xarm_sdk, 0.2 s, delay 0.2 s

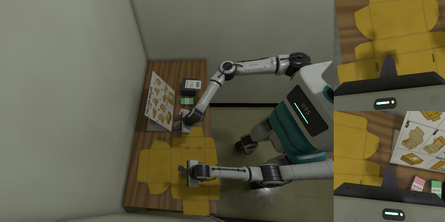R 667 -175 66, 41 -18 -89, -22 -97 9, 0. L 675 104 18, 33 -13 -94, -20 -98 7, 0. Base. Camera 686 261 1061, 2 -51 -86, -98 15 -11
right.set_servo_cartesian([666.7, -174.9, 65.8, 174.2, -26.2, -10.4])
right.set_gripper_position(0)
left.set_servo_cartesian([675.3, 103.8, 18.4, 175.9, -20.3, -10.3])
left.set_gripper_position(0)
base.move(0.0, 0.0, 0.0)

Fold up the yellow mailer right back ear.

right.set_servo_cartesian([667.4, -174.7, 64.8, 174.2, -26.1, -10.4])
left.set_servo_cartesian([672.4, 87.3, 13.6, 175.8, -20.0, -10.3])
base.move(0.1, -0.1, 0.0)
